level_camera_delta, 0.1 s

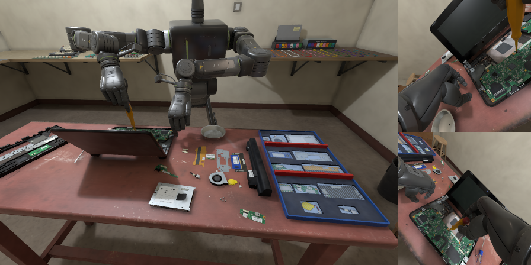R -256 256 575, 12 99 1, 28 -3 -96, 7, tips 15 31 124, 15 61 126, 7 45 63, -10 43 56, -22 41 51. L -89 356 570, 0 100 0, 19 0 98, 9, tips 15 -30 125, 15 -64 126, 6 -43 75, -10 -40 66, -21 -39 60. Base. Camera 399, -1 54 84, 100 2 0

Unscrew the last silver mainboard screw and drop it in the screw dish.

R499499499500546501493t501510498i502490497m500500500r500499501l500500500 L500499499500500500501t500500500i500500500m500500500r500501499l500500499 B500500500
